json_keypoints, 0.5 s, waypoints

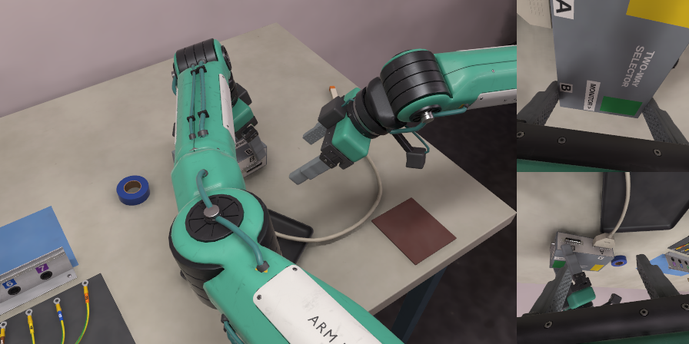R 640 87 161, 44 43 -79, -69 72 0, 81. L 823 105 57, 5 -34 -94, 99 16 -1, 100. Camera 205 419 711, 59 -33 -74, -49 -87 0
{"right": {"points": [586.5, 35.8, 255.5, 674.8, 51.1, 161.1, 604.7, 123.8, 161.3]}, "left": {"points": [816.8, 146.1, 169.8, 881.8, 114.6, 56.9, 763.7, 95.7, 57.5]}}

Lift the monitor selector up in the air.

{"right": {"points": [585.8, 35.6, 256.0, 674.2, 50.9, 161.7, 604.1, 123.6, 161.8]}, "left": {"points": [796.9, 160.1, 220.2, 861.8, 140.0, 107.1, 758.6, 103.0, 107.6]}}
